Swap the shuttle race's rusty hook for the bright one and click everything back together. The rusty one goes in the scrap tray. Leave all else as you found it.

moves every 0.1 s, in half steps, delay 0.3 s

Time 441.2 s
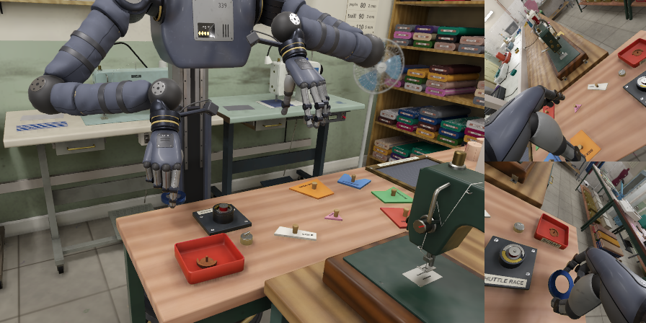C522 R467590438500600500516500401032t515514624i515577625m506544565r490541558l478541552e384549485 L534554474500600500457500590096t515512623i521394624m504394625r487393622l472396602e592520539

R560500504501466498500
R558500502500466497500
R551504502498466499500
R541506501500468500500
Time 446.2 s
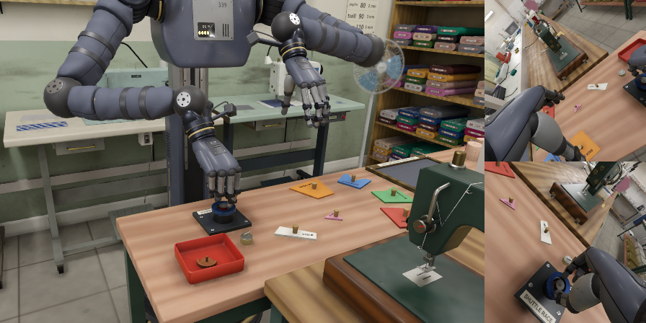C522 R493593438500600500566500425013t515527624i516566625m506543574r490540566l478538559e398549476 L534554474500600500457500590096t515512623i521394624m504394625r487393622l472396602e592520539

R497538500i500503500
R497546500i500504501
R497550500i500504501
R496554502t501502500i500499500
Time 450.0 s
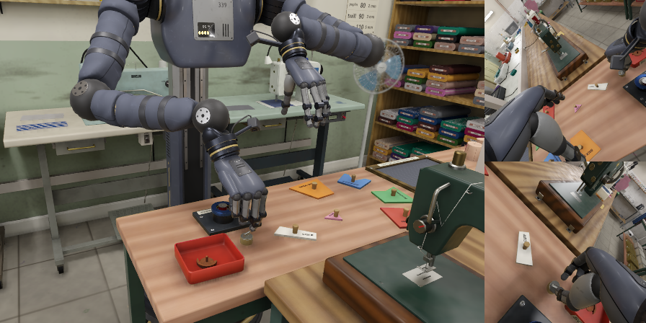C522 R505596419500600500565500424004t516533624i516561625m506543574r490540565l479539559e415548471 L534554474500600500457500590096t515512623i521394624m504394625r487393622l472396602e592520539

R500506500m500500502
R500504500
Rt500499500i500501500
hold
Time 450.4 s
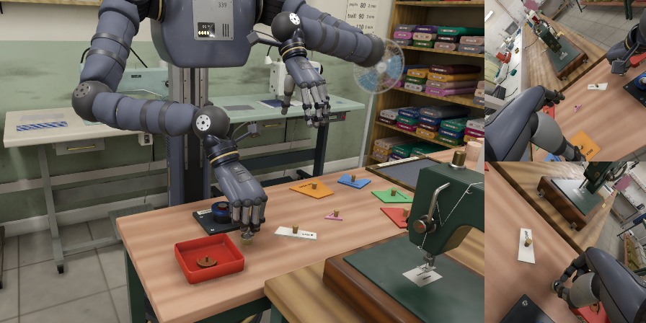C522 R505599419500600500565500424002t515534624i516560625m506543574r490540566l479539560e416549471 L534554474500600500457500590096t515512623i521394624m504394625r487393622l472396602e592520539

hold
Rt500505500i501495500
R500502500t500506500i501494500
R500504500i501494500
R500506500t500505500i500494500
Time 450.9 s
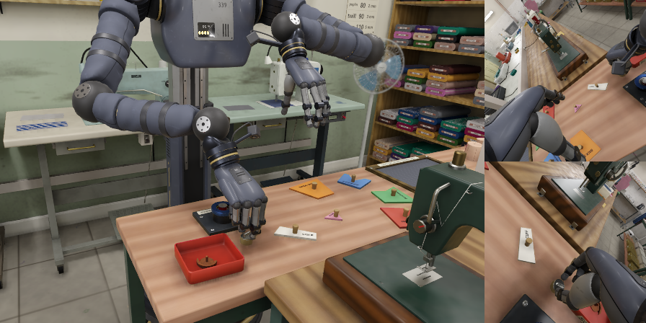C522 R505599419500600500565500424006t515531625i515562626m506543574r490540566l479539560e416549471 L534554474500600500457500590096t515512623i521394624m504394625r487393622l472396602e592520539

Rt500501499i500498499e498496496
Rt501505498i501494497m500500498r500500498l500500498
Rt501506498i501494497m500500497r500500497
Rm500500497l501500497
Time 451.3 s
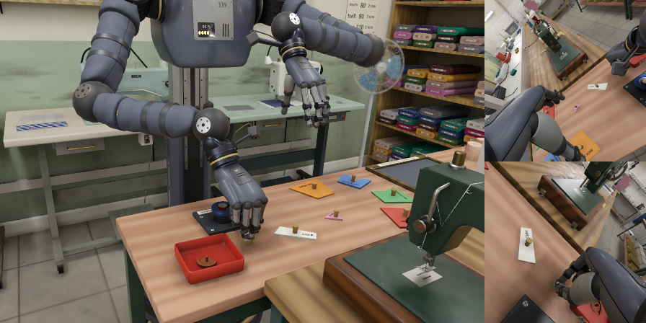C522 R506600419500600500565499424000t515537625i516556627m506543574r490540566l479539560e416549472 L534554474500600500457500590096t515512623i521394624m504394625r487393622l472396602e592520539

Rm500500497r500500497
Rm500500497r500500497l501500497
hold
Rm500500497r500501498l500501498
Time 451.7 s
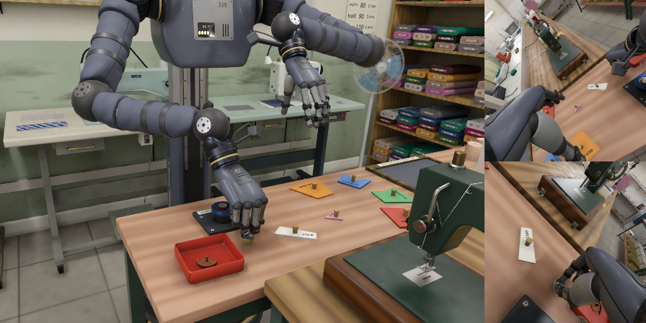C522 R506600419500600500565500424000t515536625i516557626m506544571r490540563l479539557e416549471 L534554474500600500457500590096t515512623i521394624m504394625r487393622l472396602e592520539

hold
R497502500492500494500
R496500502486500488500
R496500502489500491500
R499502502
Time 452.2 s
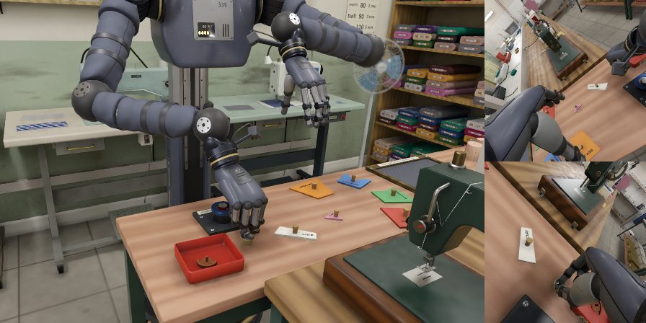C522 R506600419500600500565500424000t515536625i516557626m507544568r491541560l479540554e416549471 L534554474500600500457500590096t515512623i521394624m504394625r487393622l472396602e592520539

R500504500
hold
hold
hold
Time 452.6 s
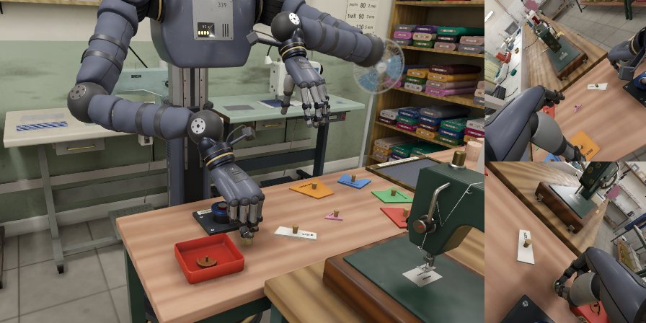C522 R505599419506600493565490424000t515536624i516556626m507544567r491541560l479540554e412551473 L534554474500600500457500590096t515512623i521394624m504394625r487393622l472396602e592520539

R500500497506500505500t501503499i501496499
R503496497511500509500t500496500i500504500m500500502r499500502l500500502
R504494498508500506500t500487500i499512500m500500505r499500504l500499504
R502494501t500485500i499516500l500500503
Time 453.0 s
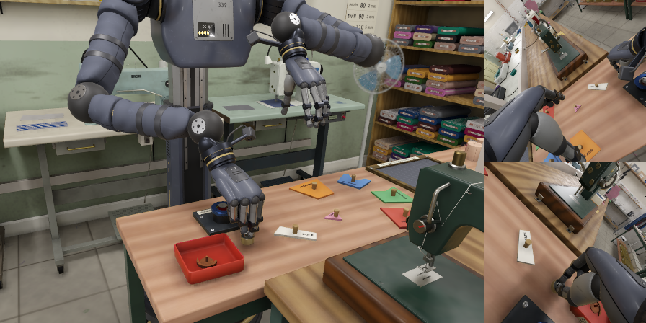C522 R505599419506600493565490424000t515537624i516556626m507544567r491541560l479540554e413551473 L534554474500600500457500590096t515512623i521394624m504394625r487393622l472396602e592520539

Ri499512500m500501503r500500502l500500503
Rm500500502r500500502l500500502
Rt500498500
hold
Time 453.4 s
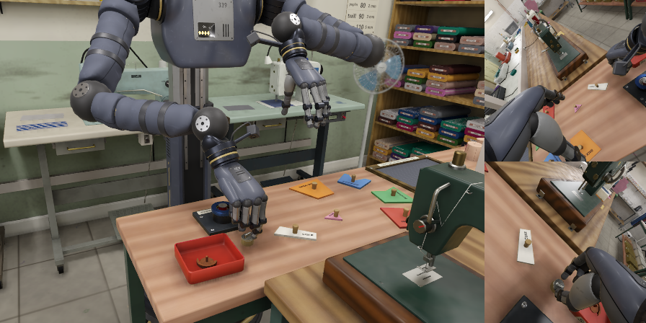C522 R506599419502600498565498424013t515527624i515566626m507544571r490541563l479539557e415549471 L534554474500600500457500590096t515512623i521394624m504394625r487393622l472396602e592520539

R500502500m500500501r500499501
R500502500
R500504500
R500506500
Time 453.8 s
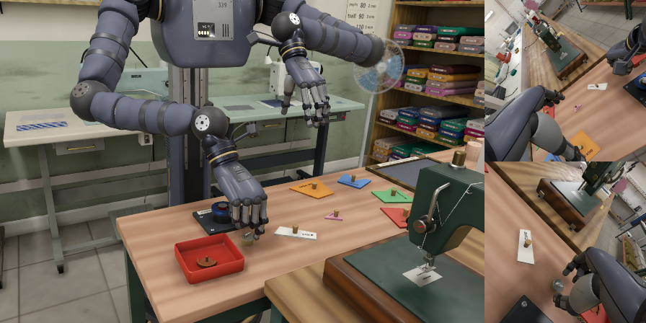C522 R505598419502600498565497424021t515522624i515572625m507544573r490541565l478539559e415549471 L534554474500600500457500590096t515512623i521394624m504394625r487393622l472396602e592520539

R500510500
R500512500
R500512500
R500512500
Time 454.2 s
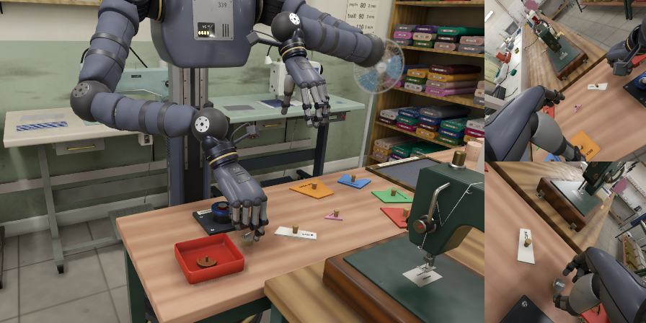C522 R505599419502600498565497424022t515521624i515572625m507544574r490540566l478539559e415549471 L534554474500600500457500590096t515512623i521394624m504394625r487393622l472396602e592520539

R499510502
R499506502
R500502500
hold
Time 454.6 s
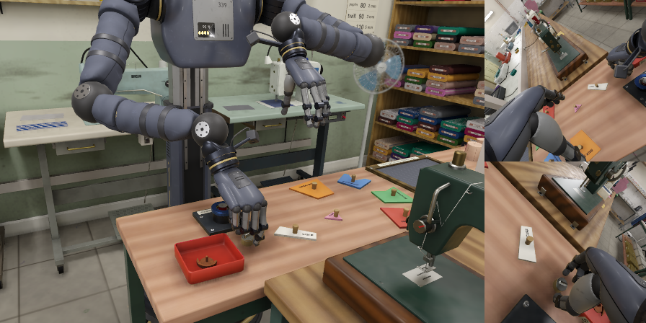C522 R506602419502600498565497424022t515521624i515572625m507544574r490540566l478539559e416550472 L534554474500600500457500590096t515512623i521394624m504394625r487393622l472396602e592520539

R500500500
hold
Rt500504500i500495500
R501500498t500505500
R501502496i500495500
Rt500504500i500494500
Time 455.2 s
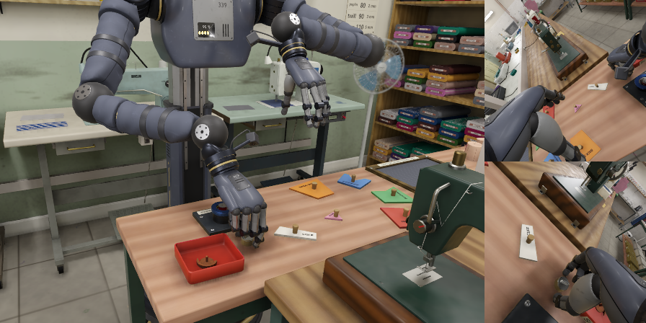C522 R505603419502600498565497424022t515521624i515572625m507544574r490540566l478539559e416550472 L534554474500600500457500590096t515512623i521394624m504394625r487393622l472396602e592520539

Rt500504500
Rt500504500i500494500
Rt500502499i500497499
Rt500505499i501493498m500500498r500500498l501500498
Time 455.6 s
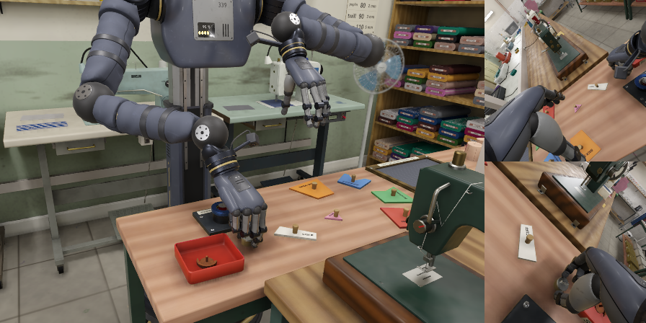C522 R506603419502600498565497424014t515526624i515566626m507544574r490540566l478539559e416550472 L534554474500600500457500590096t515512623i521394624m504394625r487393622l472396602e592520539

Ri501494498m500500497r500500497
Rt500507499i501494499m500500497r500500497l501500497
Rm500500497r500500497
Rm500500497r500500497l500500498
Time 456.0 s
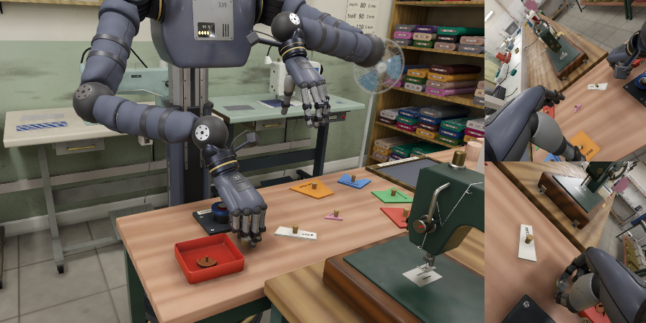C522 R506603418502600498565497424012t515527624i515563625m507544574r490540566l479539559e416550472 L534554474500600500457500590096t515512623i521394624m504394625r487393622l472396602e592520539

Ri501494498m500500497l500500498
hold
R500500500m500500498r500501498l500501498
R500498500
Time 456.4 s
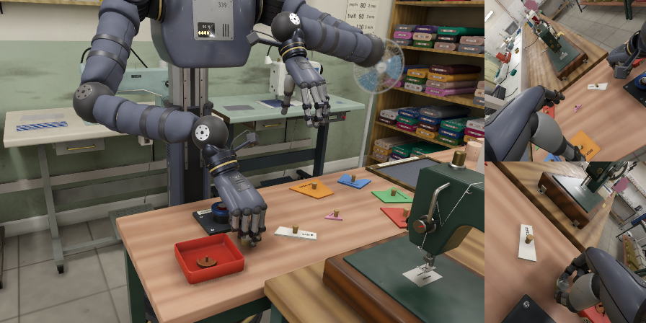C522 R506603419502600498565497424011t515527625i515563626m507544570r490540562l479539556e416550472 L534554474500600500457500590096t515512623i521394624m504394625r487393622l472396602e592520539

R500494500
R500490500
R500488500
R500488500
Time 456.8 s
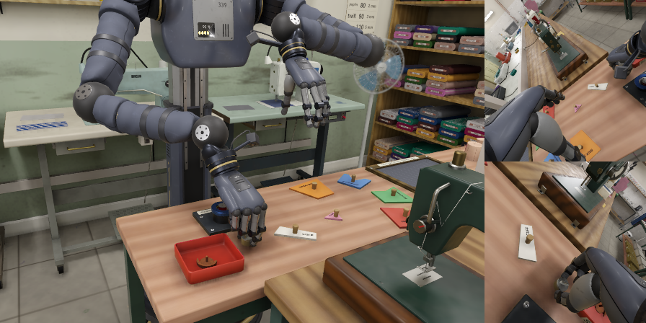C522 R506603419502600498565497424011t515527625i516563625m507544567r490540559l478540554e416550472 L534554474500600500457500590096t515512623i521394624m504394625r487393622l472396602e592520539

R500492500
hold
hold
R496486505500506500500
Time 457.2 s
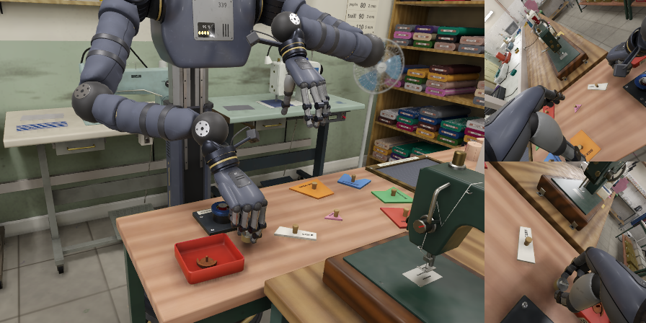C522 R506601419502600498565497424011t515527625i516563625m507544567r490541559l478541553e416550472 L534554474500600500457500590096t515512623i521394624m504394625r487393622l472396602e592520539

R492472512500510500500
R485458524500514500500t502506499r500501500
R477448533500518500500
R472450542500518500500
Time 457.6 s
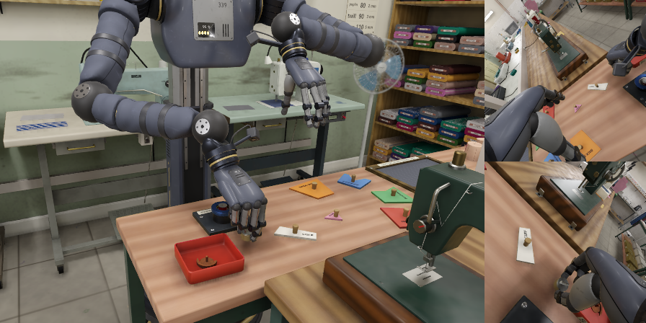C522 R505599419502600498564497423011t515527625i516563625m507544567r490541559l478541553e415550472 L534554474500600500457500590096t515512623i521394624m504394625r487393622l472396602e592520539

R467462548502518501500e471502509
R466478552502518501500e470506514
R464490551499518502500e472510518
R472496542499516502500
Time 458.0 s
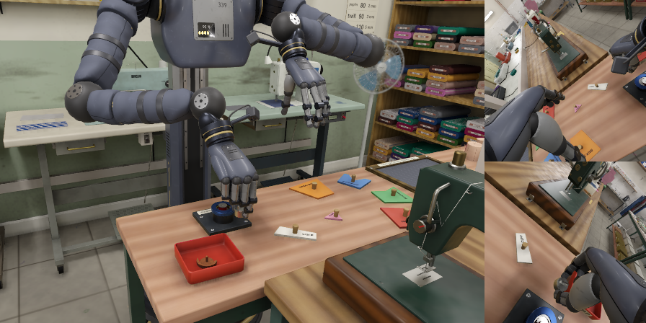C522 R502590424502600497555497417011t516527625i516563625m507544567r490541559l478541553e410550473 L534554474500600500457500590096t515512623i521394624m504394625r487393622l472396602e592520539

R482498527502512501500
R492500512502506501500
R497500503500502500500
R500500500t500507498
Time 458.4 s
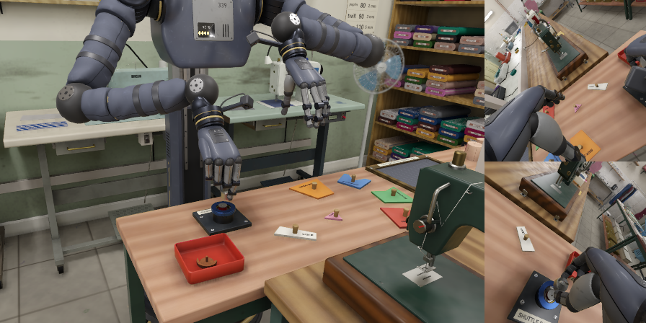C522 R494586436501600497542496409011t516527625i516563625m507544567r490541559l478541553e404552477 L534554474500600500457500590096t515512623i521394624m504394625r487393622l472396602e592520539

hold
R500502500
R502506501
R502512501
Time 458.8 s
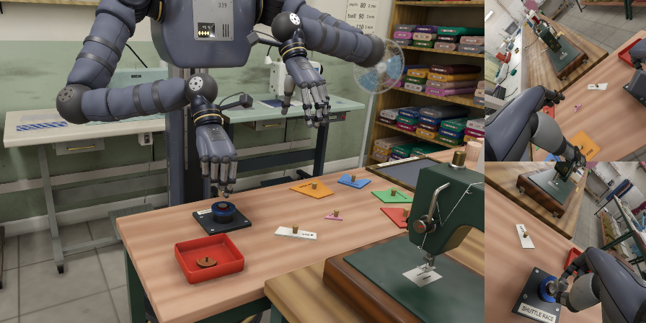C522 R492586438501600497539497408011t516527625i516563625m507544567r490541559l478541553e404553478 L534554474500600500457500590096t515512623i521394624m504394625r487393622l472396602e592520539

R499514502
R497516500
R497516500
R499514502
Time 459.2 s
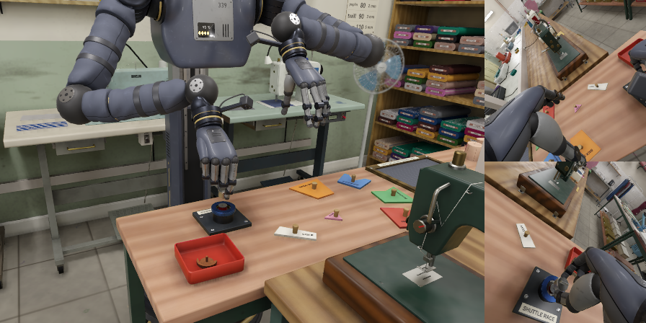C522 R493587438501600497539497408011t516527624i516563625m507544567r490541559l478541553e404553478 L534554474500600500457500590096t515512623i521394624m504394625r487393622l472396602e592520539

R502510501
R502508501
R500508500
R500508500
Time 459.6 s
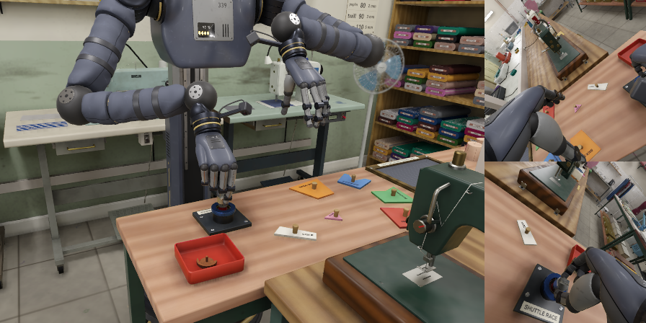C522 R492590438501600497539497408011t516527624i516563625m507544567r490541559l478541553e403554480 L534554474500600500457500590096t515512623i521394624m504394625r487393622l472396602e592520539

R500506500
R500506500
hold
hold
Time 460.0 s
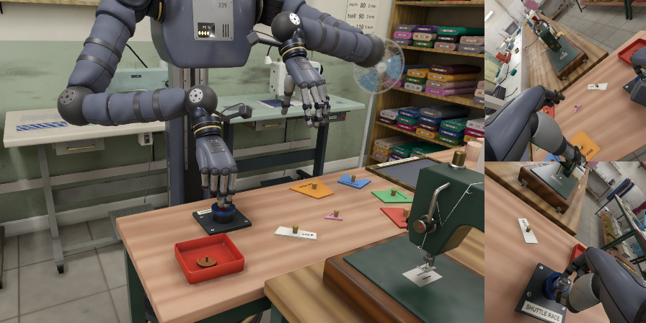C522 R492593438501600497539497408011t516527624i516563625m507544567r490541559l478541553e403554480 L534554474500600500457500590096t515512623i521394624m504394625r487393622l472396602e592520539

Rt500505499i500496499
R500500500t500501500i500499500
Rt500499500i500501500
R500498500t500497500i500502500
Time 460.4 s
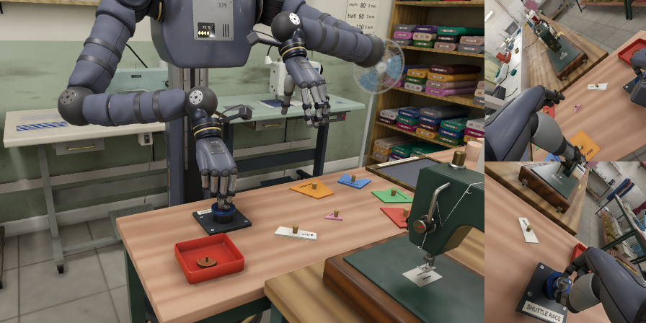C522 R492593438501600497539497408011t515528624i516563625m507544567r490541559l478541553e403555480 L534554474500600500457500590096t515512623i521394624m504394625r487393622l472396602e592520539

Rt500496500i500503500
R499496502t500496500i500503500
R500490500t500499500i500503500m500500502r500500502l500500502
R500486500i500502500m500501503l501498503
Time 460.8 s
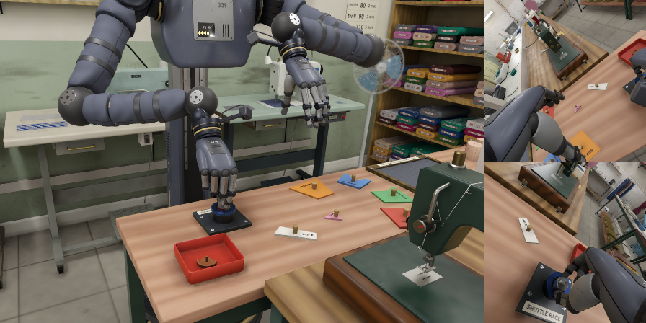C522 R492593438501600497539497408014t515526624i515565626m507544567r490541559l478541553e403555480 L534554474500600500457500590096t515512623i521394624m504394625r487393622l472396602e592520539

R500486500m499501504l501498503
R498488499m499500502r500500502l501499503
R500492500m500500502l500500502
Rm500500502r500500502l500500502
